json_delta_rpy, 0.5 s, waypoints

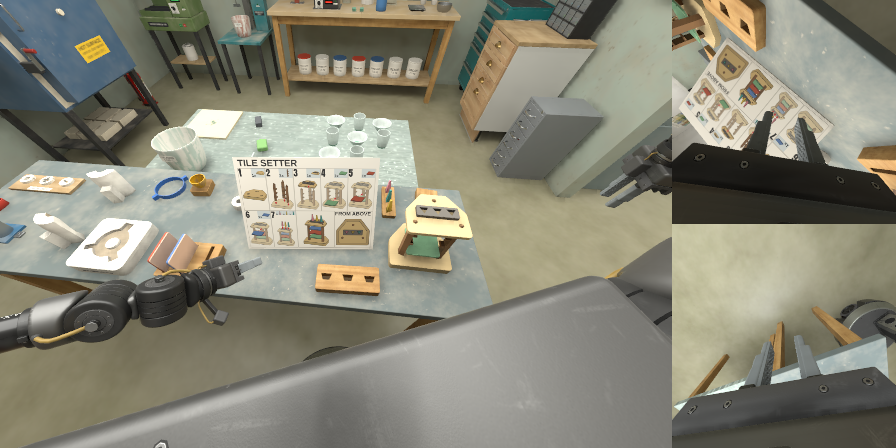R 323 -819 234, 1 1 -100, -85 53 0, 30. L 433 132 124, 50 -62 -60, 28 77 -57, 32. Base. Camera 121 -19 671, 56 -15 -81, -25 -97 0

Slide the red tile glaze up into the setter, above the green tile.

{"right": {"position": {"x": 0.2, "y": -0.1, "z": -0.1}}, "left": {"position": {"x": 39.0, "y": 200.8, "z": 21.2}, "rotation": {"roll": 20.9, "pitch": -12.2, "yaw": -1.1}}, "base": {"forward": 0.1, "left": 0.0, "turn_left": 0.0}}
